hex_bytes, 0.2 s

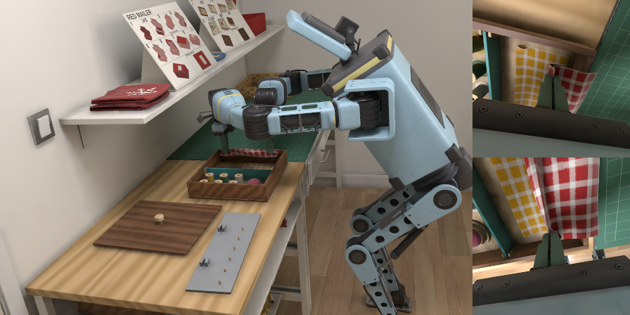R 59 659 1691, -1 100 -1, 31 1 95, 2. L -115 659 1753, 0 100 0, 32 0 95, 2. Base. Camera 749, -4 37 93, 99 11 0

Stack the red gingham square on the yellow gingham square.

81D7908E2800800800FFF82477E8EA800800800FFF800800800
